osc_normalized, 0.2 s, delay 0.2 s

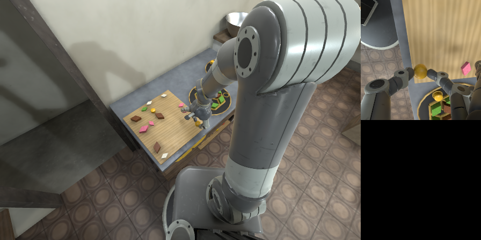R 441 90 88, 4 2 -100, 79 61 4, 26, tips 0 -26 176, 30 114 165, 0 23 178, -30 116 164. Camera 8 162 783, 54 4 -84, 7 -100 0

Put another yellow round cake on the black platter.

[0.276, -0.198, 0.028, 0.003, 0.003, -0.036, 0.86, 0.000, 0.000, 0.000, 0.000, 0.000, 0.000, 0.000, 0.000, 0.000, 0.000, 0.000, 0.000]
